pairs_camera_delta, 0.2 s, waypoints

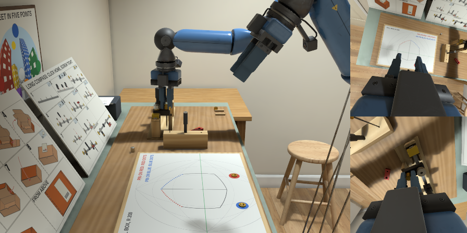R -30 -40 1242, 1 95 32, -96 -8 27, 14. L 138 -95 759, -59 76 28, 2 -32 95, 40. Base. Camera 475, -1 -95 -32

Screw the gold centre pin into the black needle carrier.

R: position x=+0 y=+2 z=+0 rotation rx=+0.2 ry=+27.5 rz=+9.3 grip=-14 | L: position x=-1 y=+0 z=+0 | base forward=+0 left=+0 turn_left=+0.0
